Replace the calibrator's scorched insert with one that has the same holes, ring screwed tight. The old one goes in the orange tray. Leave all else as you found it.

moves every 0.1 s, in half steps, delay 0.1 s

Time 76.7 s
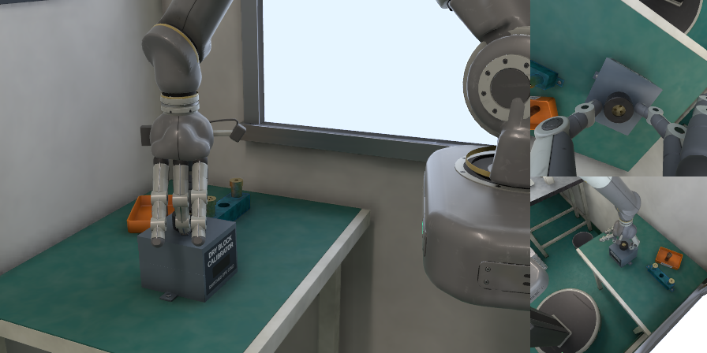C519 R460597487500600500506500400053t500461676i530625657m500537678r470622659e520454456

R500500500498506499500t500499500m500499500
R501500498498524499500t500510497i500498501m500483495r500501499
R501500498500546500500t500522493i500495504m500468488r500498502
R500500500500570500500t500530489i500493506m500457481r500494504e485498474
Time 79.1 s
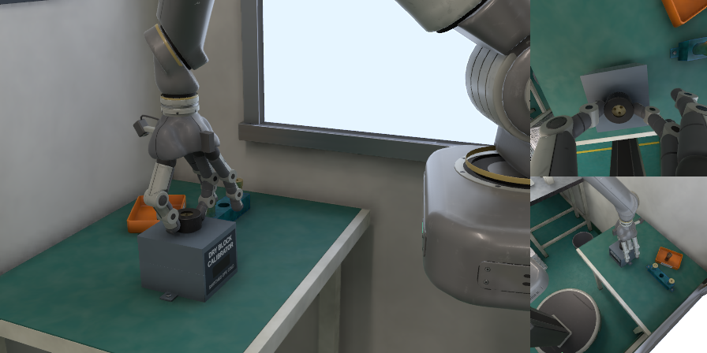C519 R460597487500600500569500572042t500467675i530595676m500532678r470595676e494464419

R502500501500604500500
R502498501500604500500
R503498500500606500500
R503498500500606500500
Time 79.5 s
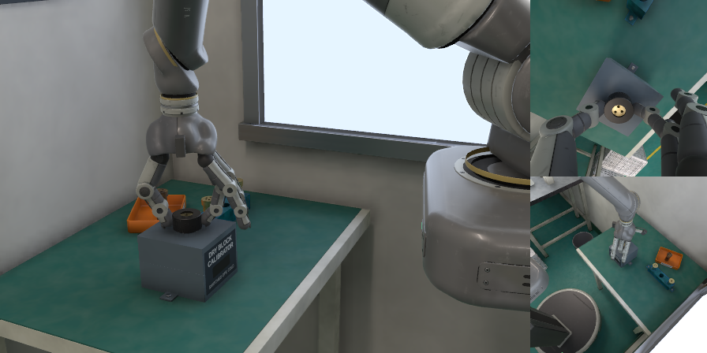C519 R460597487500600500600500499042t500467675i530595676m500532678r470595676e487472410

R501500498500604500500
R501498498500596500500t500513496m500480494
R501498498500578500500t500499500m500499500
R500500500500552500500t500499500m500501500
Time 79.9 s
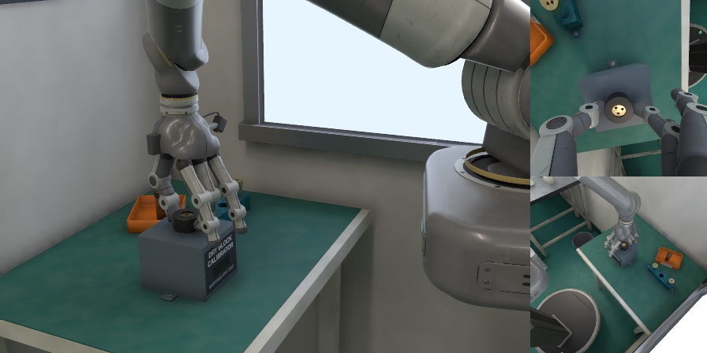C519 R460597487500600500570500428042t500467675i530595676m500532678r470595676e482483402

R500500500500522500500t500498500m500502500
Rt500497500m500503500
Rt500495500i500508496m500504500r500509496
Ri500519490m500504500r500517491
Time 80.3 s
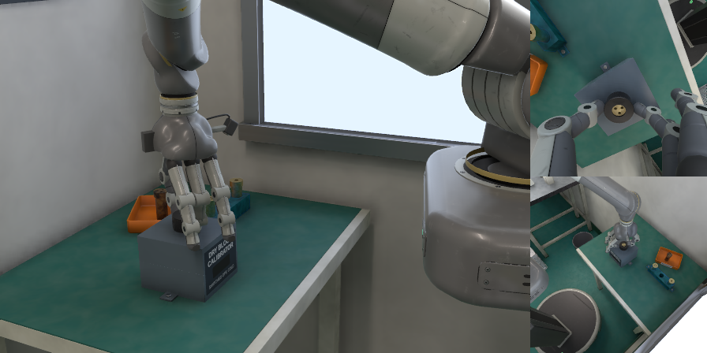C519 R460597487500600500551500414048t500464676i530595676m500535678r470595676e480486400

Ri500520488r500517490
R502500501500492500500i500516489m500501500r500516489
R502500501500482500500i500512491r500514490
R500498500500460500500i500509493r500510492
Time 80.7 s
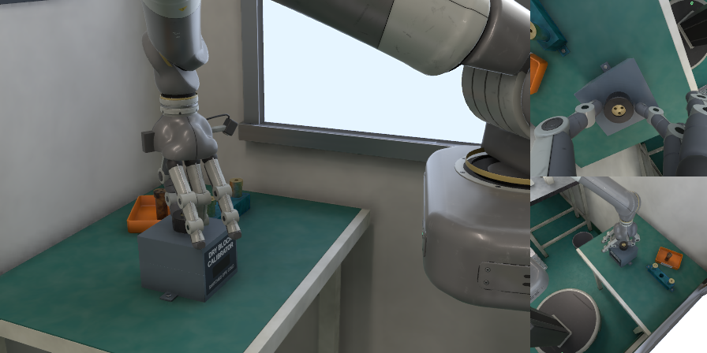C519 R460597487500600500553500415055t500460676i530615665m500539678r470613666e481486400

R501498498500438500500r500506495
R501500498500420500500i500502498
R500500500499406502500r500505496
R500500500500398500500i500501499r500503497
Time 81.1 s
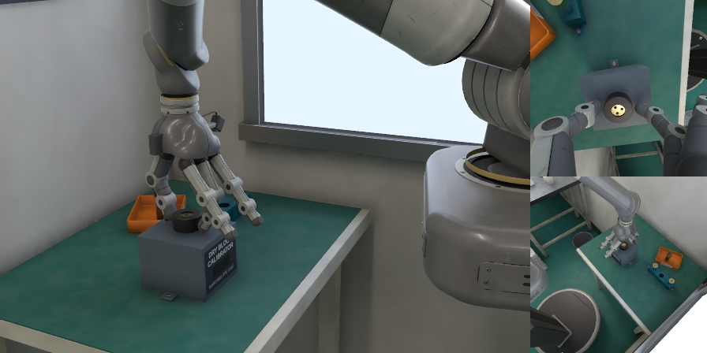C519 R460597487500600500584500446056t500460676i530624658m500539678r470622660e484479404

R500498500500396500500i500503497
R500498500500398500500
R500498500500398500500
R500500500500398500500
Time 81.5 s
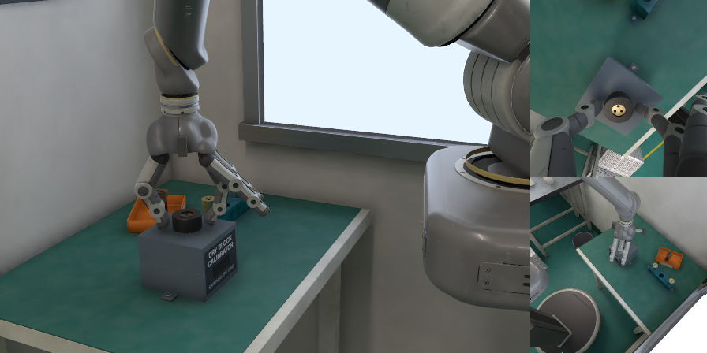C519 R460597487500600500597500523056t500460676i530623659m500539678r470625657e489469413

R500500500500398500500
R500500500500398500500
R500498500500398500500e526478535
R500498500499396502500
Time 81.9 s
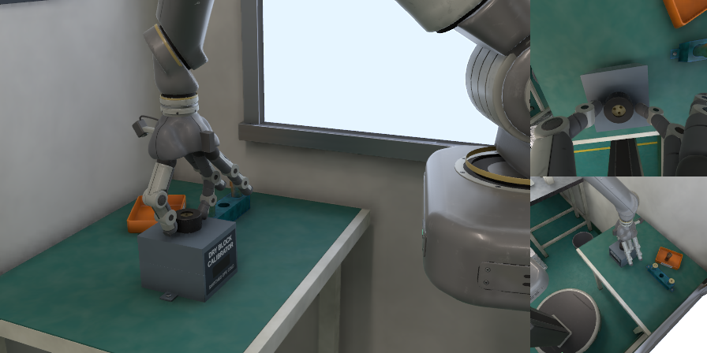C519 R460597487500600500552500586056t500460676i530622659m500539678r470625657e496463422

R501500498499398502500
R502500501500398500500
R500500500500398500500
R498500499500398500500
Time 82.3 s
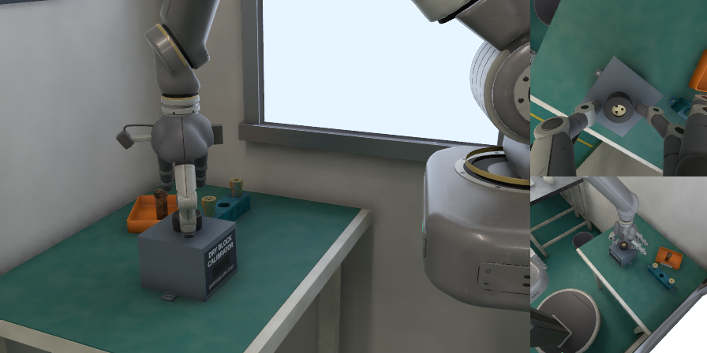C519 R460597487500600500474500597056t500460676i530622659m500539678r470625657e502458430

R500498500500398500500
R502498501500398500500
R502500501500398500500
R500500500500398500500
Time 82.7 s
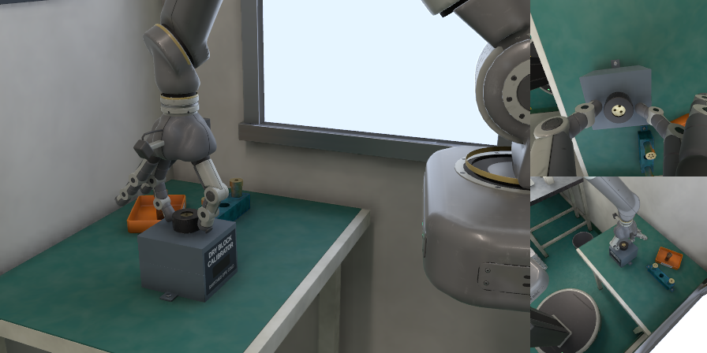C519 R460597487500600500413500549056t500460676i530622659m500539678r470625657e507456438

R500500500500398500500e516496527
R500500500500398500500
R500500500500398500500
R500500500500398500500
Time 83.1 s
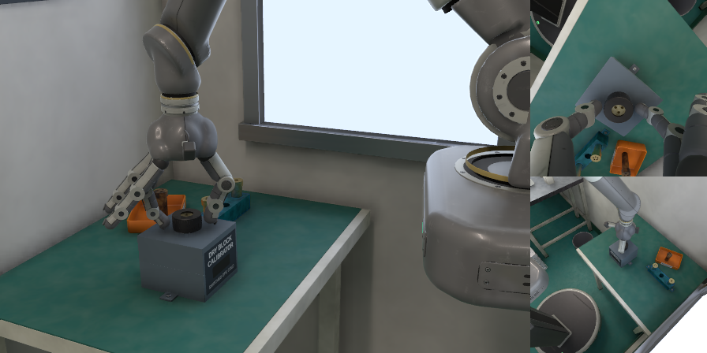C519 R460597487500600500404500471056t500460676i530622659m500539678r470625657e512454445

R500500500500398500500
R500500500500398500500
R500500500500398500500
R502500501500412500500
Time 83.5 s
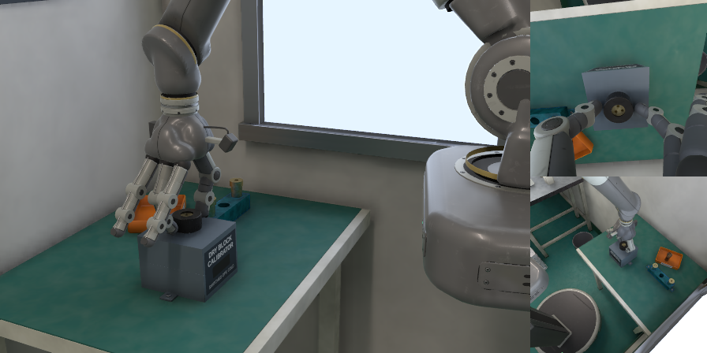C519 R460597487500600500454500411056t500460676i530622659m500539678r470625657e516454452

R500500500500430500500t500502500i500502498m500498500
R500500500500454500500t500510500m500489500
R500500500500476500500t500505499i500502498m500492498r500498502
R501500498500494500500t500501500i500503497m500499500r500500501
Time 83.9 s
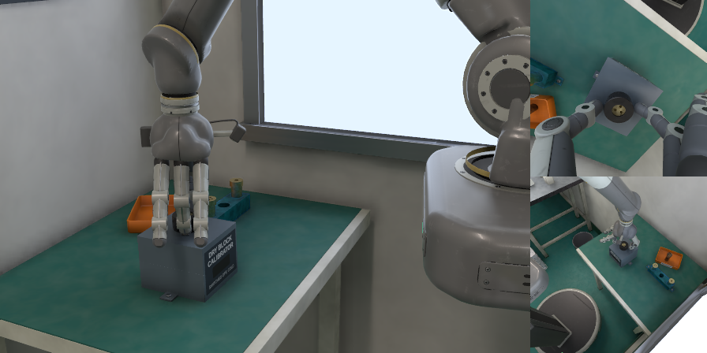C519 R460597487500600500507500400050t500462676i530622660m500535678r470625657e520455457

R500500500500510500500t500506499i500503497m500490498r500499501
R500500500500532500500t500517496i500499500m500474492r500496503
R500500500500552500500t500527491i500496503m500460484r500493506
R500500500500574500500t500528490i500494505m500458482r500492506
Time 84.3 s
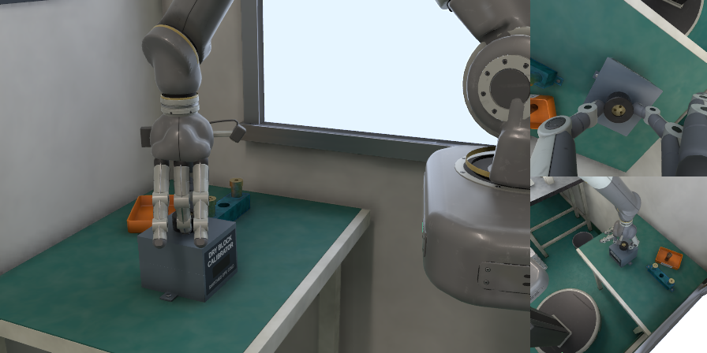C519 R460597487500600500500500400044t500465676i530619662m500532678r470621660e519455456

R500500500500592500500t500529490i500495504m500457482r500494505e479498469
R500498500500598500500t500528490i500496502r500495503
R500498500500600500500i500497502m500458482r500498501
R500500500500600500500i500497502r500497502
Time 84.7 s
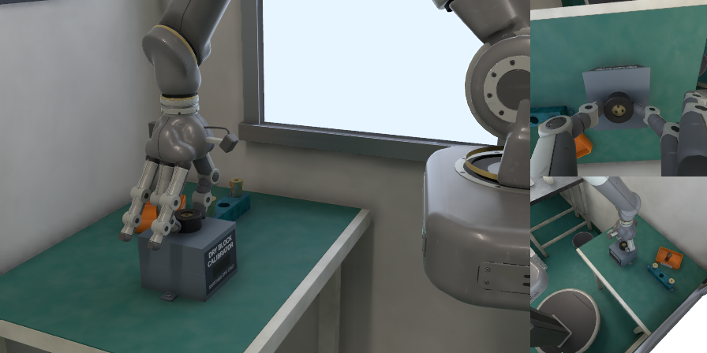C519 R460597487500600500439500421042t500466675i530611668m500532678r470610669e515454450

R500500500500600500500i500494504r500494504
R500498500500600500500t500527491i500496503
R500500500500600500500i500498501m500459483r500498501
R500500500500598500500
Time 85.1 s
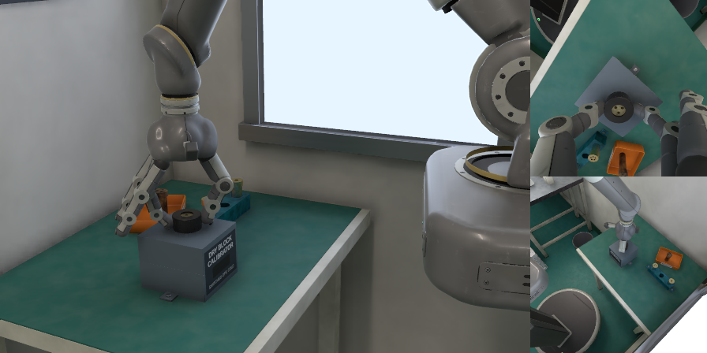C519 R460597487500600500401500487042t500466675i530606672m500532678r470605672e511455444

R500498500500598500500i500501499r500499500e476506464
R500500500500600500500i500498501r500498501
R500500500500600500500i500497502r500497502
R500500500500600500500i500496502r500496502
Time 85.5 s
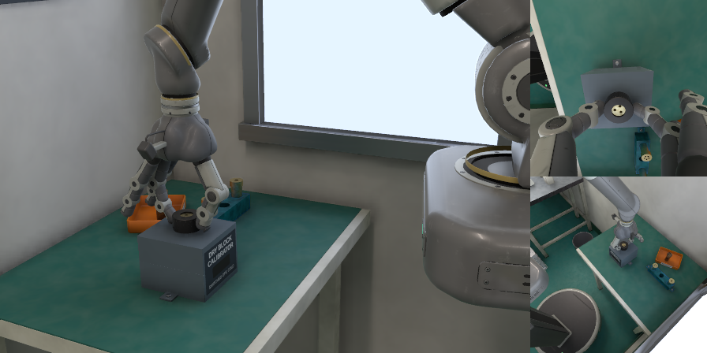C519 R460597487500600500420500560042t500466675i530605672m500532678r470603673e506456437

R500500500500600500500i500498501r500498501
R500500500500598500500
R500500500500598500500i500498501r500499500
R500500500500600500500
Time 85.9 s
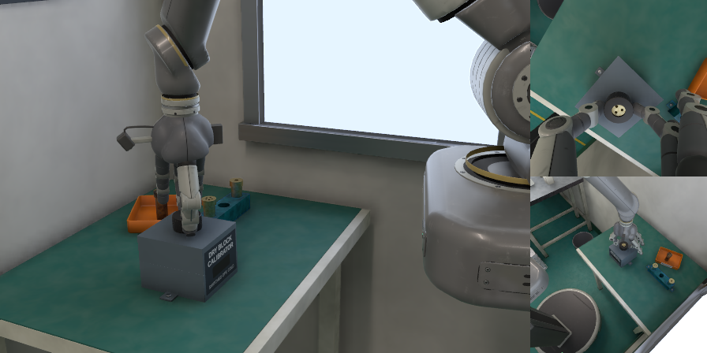C519 R460597487500600500485500599042t500466675i530602674m500532678r470600674e501459429

R500500500500600500500r500498501
R500500500498600499500i500498500r500497501e471526457
R500500500498600499500
R500500500500598500500i500498501r500497501
